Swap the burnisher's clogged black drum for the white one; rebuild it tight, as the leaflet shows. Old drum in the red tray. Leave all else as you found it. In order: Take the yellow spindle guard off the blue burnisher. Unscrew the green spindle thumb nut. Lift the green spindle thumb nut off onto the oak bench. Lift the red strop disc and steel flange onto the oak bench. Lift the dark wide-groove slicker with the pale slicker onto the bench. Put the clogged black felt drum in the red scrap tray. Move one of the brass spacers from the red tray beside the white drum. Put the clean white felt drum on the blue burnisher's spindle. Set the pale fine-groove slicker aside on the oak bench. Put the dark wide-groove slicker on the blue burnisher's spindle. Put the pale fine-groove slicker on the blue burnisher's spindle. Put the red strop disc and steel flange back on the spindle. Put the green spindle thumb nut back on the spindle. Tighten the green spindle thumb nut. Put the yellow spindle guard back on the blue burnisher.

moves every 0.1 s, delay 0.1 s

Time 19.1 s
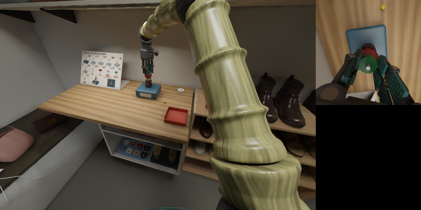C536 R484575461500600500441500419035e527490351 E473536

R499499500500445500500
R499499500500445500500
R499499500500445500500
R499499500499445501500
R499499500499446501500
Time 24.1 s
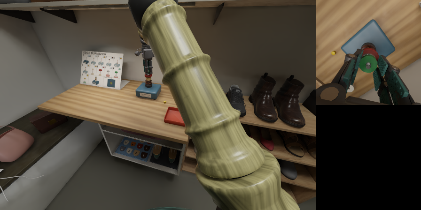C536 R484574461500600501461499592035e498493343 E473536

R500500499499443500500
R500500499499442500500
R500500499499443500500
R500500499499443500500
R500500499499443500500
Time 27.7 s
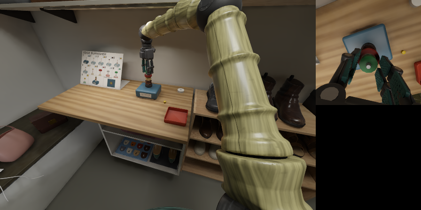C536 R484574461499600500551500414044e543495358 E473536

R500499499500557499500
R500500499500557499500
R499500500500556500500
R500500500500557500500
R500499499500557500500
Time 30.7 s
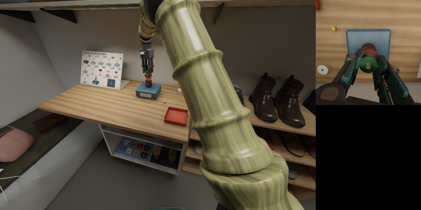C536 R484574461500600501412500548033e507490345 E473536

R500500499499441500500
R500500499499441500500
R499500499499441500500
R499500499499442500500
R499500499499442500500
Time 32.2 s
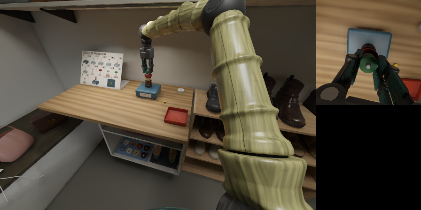C536 R484574461500600501593500463033e548497360 E473536

R499500499499444500500
R499500499499454500500
R499500499499477500500
hold
hold
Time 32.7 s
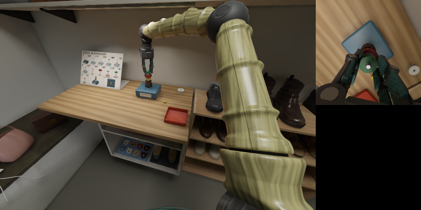C536 R484574461499600501594500534033e555502364 E473536

R499499499500500500500
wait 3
R500500499499523500511
R499500499499547500500
R499499499500556500500
R500499500500556499500
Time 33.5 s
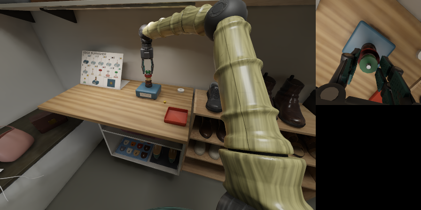C536 R484574460499600500600501490045e552500362 E473536

R501499500500556499500
R500500500501556500500
R499499499501556500500
R500498499500556500500
R500499500500556500500
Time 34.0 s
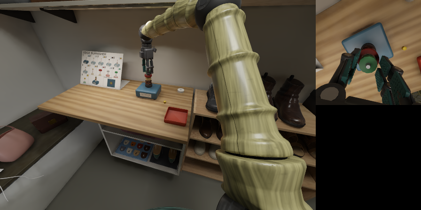C536 R484573461499600500541500409045e542494357 E473536

R500500500500556500500
R500500499500555500500
R499500499500555499500
R499499500500556499500e477496492
R500499500500556500500
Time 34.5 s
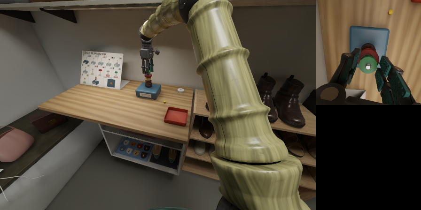C536 R484574460500600500442500419045e529490352 E473536

R501500500500556500500
R500500500500556500500
R499500500500556499500
R500499499500556499500
R500500499501555500500
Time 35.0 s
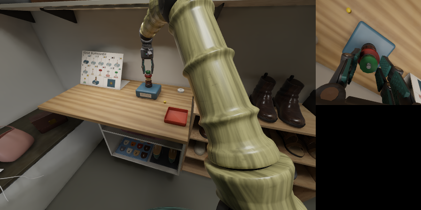C536 R484574461500600500401500511045e516489348 E473536

R500500500501555500500
R500500500500556500500
R499500500500556500500
R500500499500556500500
R500499499500552500500
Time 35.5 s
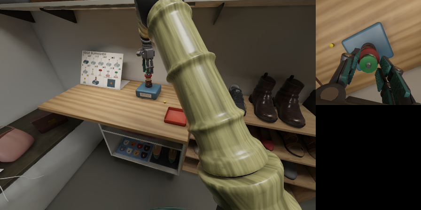C536 R484574461499600500459499591045e502491343 E473536

R500499500500533500500
R500500500500512499481
hold
hold
hold
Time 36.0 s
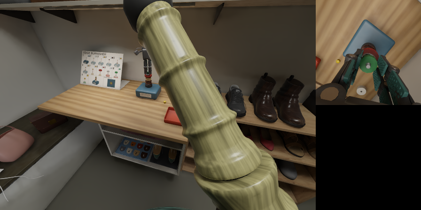C536 R484574461500600500498500600034e495494342 E473536

R500500499500496500500
R500500499500476500500
R500500499499455500500
R500500499499446500500
R500500499499443501500
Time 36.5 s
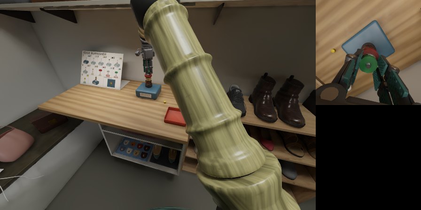C536 R484574461500600500456500590034e499492343 E473536

R500500499499443500500
R500500499499442500500
R500500499499443500500
R500500499499443500500e525498507
R500500499499443500500
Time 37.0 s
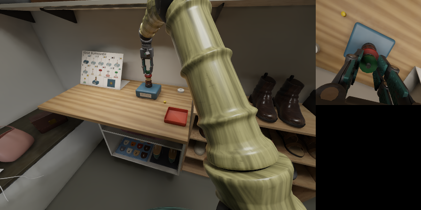C536 R484574461500600500400500505033e514489347 E473536

R500500499499444500500
R500500499499443500500
R500500499499443500500
R500500499499443500500
R500500499499444500500
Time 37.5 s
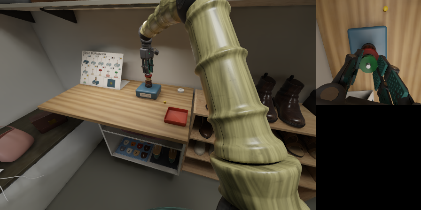C536 R484574461500600500446500416033e527489351 E473536

R500499499499443501500
R500499499499444501500
R500499499499444500500
R500499499499443500500
R500499499499444500500
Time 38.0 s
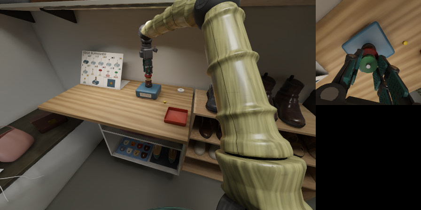C536 R484574460500600501547501412033e541493356 E473536

R500499499499444500490
R500499499499443500500
R499499500499443499500
R499499499499444499500
R499499499500448499500
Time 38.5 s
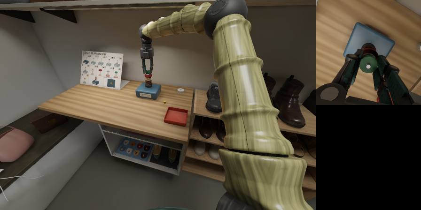C536 R484574461499600500600501497033e551499362 E473536

R499499499500468500500
R499499499500488500500
hold
hold
R500499499500524500511
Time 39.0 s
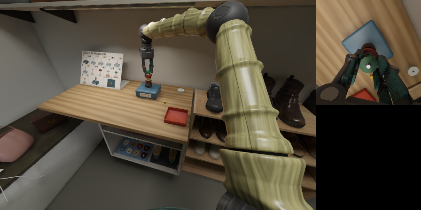C536 R484574461500600500593500536033e555503364 E473536

R500499499500547500500
R499499499500555500500
R499499500500555499500e484490492
R500500500500556499500
R500500500500556500500
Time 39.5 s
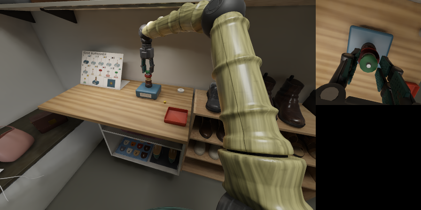C536 R484573461500600500588500453044e549498361 E473536

R500499500501556500500
R500499499501556500500
R500499499500556500500
R500499500500555500500
R500500500500555499500
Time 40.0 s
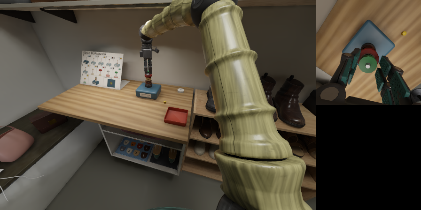C536 R484573460499600500503500400044e538492355 E473536

R499500500500555499500
R499499499500555500500
R500499499500556500500
R501499500500555500500
R500500500500556499500
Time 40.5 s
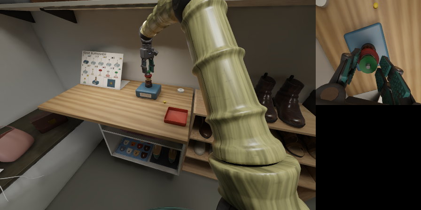C536 R484573461499600500415499447044e524489350 E473536

R499500500500556499500
R499500500501556500500
R500500499501555500500
R501500499500556500500
R500500500500556500500
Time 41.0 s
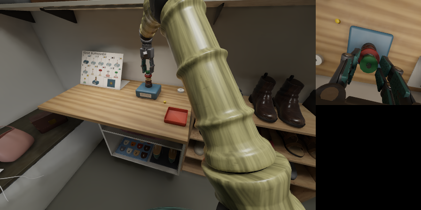C536 R484573461499600500412499547045e510489345 E473536

R499500500500555500500
R500499499500555500500
R500499499500552500500
R500500500500533500500
R500500500500512499481
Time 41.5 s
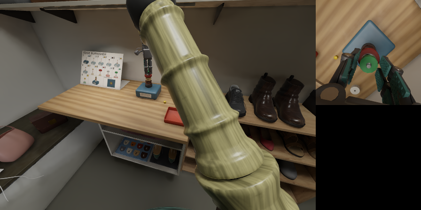C536 R484573461499600500491500600044e497493342 E473536

hold
R500500500500499500500
hold
R500500499500496500500
R500500499500477500500
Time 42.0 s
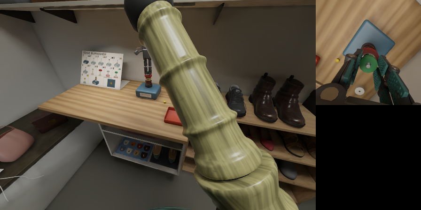C536 R484573461500600500494500600035e495494342 E473536

R500500499499456500500
R500500499499446500500
R500500499499443500500
R500499499499443500500
R500499499499443500500
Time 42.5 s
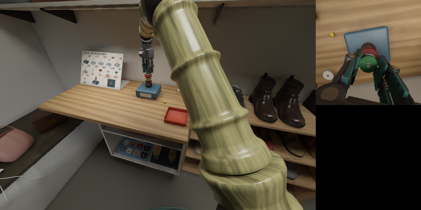C536 R484573461500600501421500561035e505490344 E473536

R500499499499444500500
R500499499499444500500
R500499499500443500500
R501499499500444500500
R501499499500444500500
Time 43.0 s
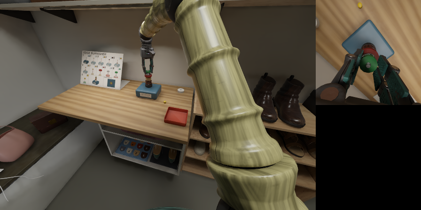C536 R484573461500600500407500462035e520489348 E473536

R501499499500444500500
R501499499500443500500
R501498499500444500500
R501498499499443500500
R501498499499443500500
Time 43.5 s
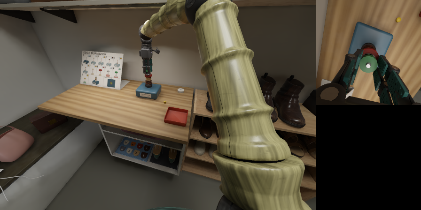C536 R484573460500600500486500401035e534491353 E473536

R501498500500444500500
R500498500500445500500
R500498500500444500500
R500498500499444500500
R500498500499444500500
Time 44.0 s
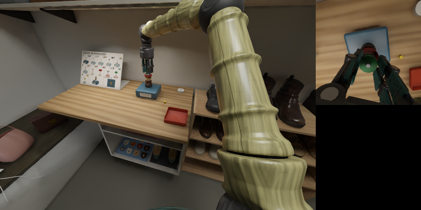C536 R484573460500600500579500438035e545495359 E473536

R500498500500444500500
R500498500500444500500
R500499500500448500500
R500500500500467500500
R499500499500489500500
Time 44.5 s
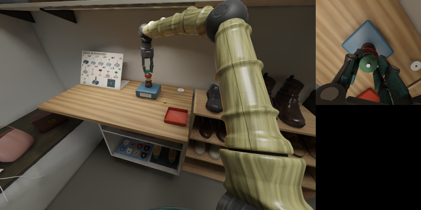C536 R484573461500600500595500531035e554502363 E473536

R499499499
R499499500500500500500
hold
R500498500
R500488499
R498477499
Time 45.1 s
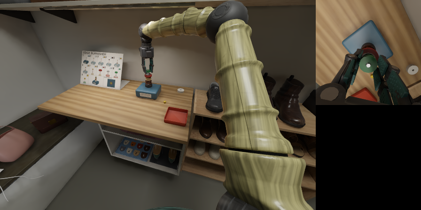C536 R484572461500600500594500535035e554502364 E473536

R490475497
R480480494
R465491490
R454502486
R449514485500501500500
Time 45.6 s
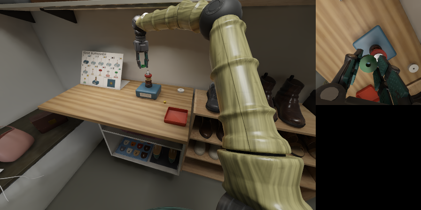C536 R473563458500600500594500535035e548500362 E473536

R452523486
R458532488
R462539489e479514507
R465542490e480516507
R468543491500501500500e479517507
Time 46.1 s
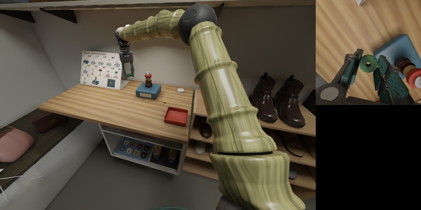C536 R450579451500600500594500534035e532504364 E473536

R470545491
R475547492
R484551495
R492552498
R498545499
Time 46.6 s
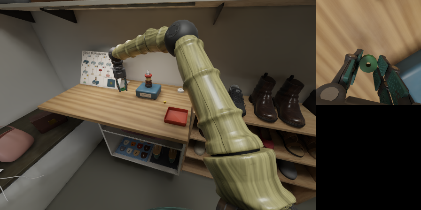C536 R437605448501600500594499533035e521514368 E473536

R500535499
R500521500
R500513500500500501517
R500506499
hold
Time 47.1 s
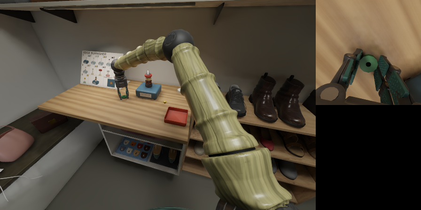C536 R437619447500600500594500533047e520520371 E473536

hold
R500499500
hold
hold
hold
R500492500
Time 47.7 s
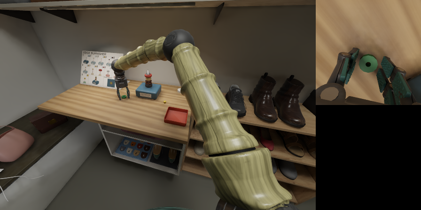C536 R437619447499600500594501533052e520520371 E473536

R500482500500501500522
R500467500500503500500
R500457499500505500500
R504451501501507500500
R511451503500508499500
